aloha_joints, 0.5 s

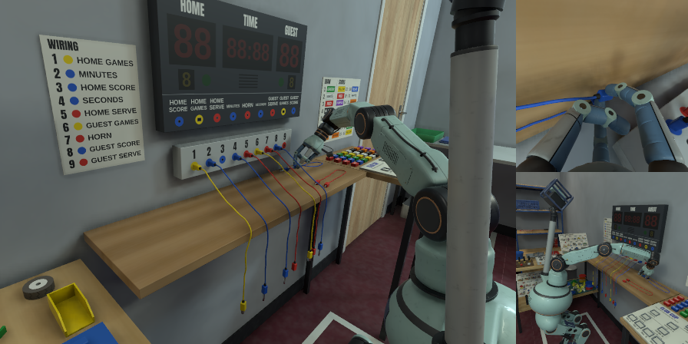R joints 41 54 41 43 87 -108, 571 -313 897, 29 52 -80, 40 70 59, 22, tips 0 28 102, 14 6 147, -13 3 146. Torso joints 154. Base. Camera -92 719 1262, 62 -72 -32, -74 -67 5
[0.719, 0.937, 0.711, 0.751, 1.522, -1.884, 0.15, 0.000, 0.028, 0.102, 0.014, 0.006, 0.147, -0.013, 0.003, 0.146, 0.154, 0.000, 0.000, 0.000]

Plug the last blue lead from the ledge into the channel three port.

[0.818, 0.629, 0.974, 0.853, 1.471, -1.721, 0.05, 0.000, 0.028, 0.102, 0.004, 0.003, 0.142, -0.004, 0.003, 0.142, 0.154, 0.000, 0.000, 0.000]
